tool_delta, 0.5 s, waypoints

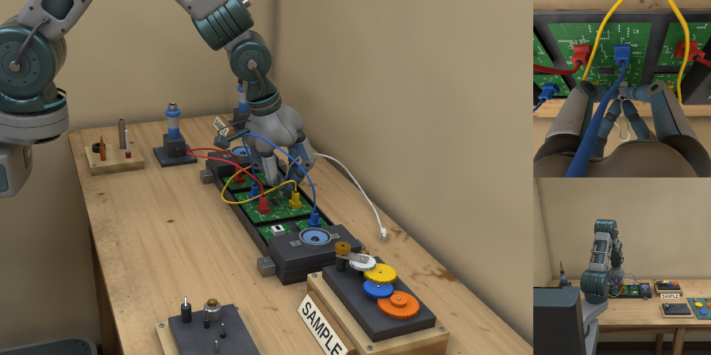R 59 524 1047, 31 94 13, 37 -24 90, 11, tips 0 -19 156, 19 0 156, 0 11 153, -9 0 153. Base. Camera 1359, 1 45 90, 100 -3 0

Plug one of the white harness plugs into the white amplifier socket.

R499500495500500500529t500489502i511500502m500517504r480500504 B500500500
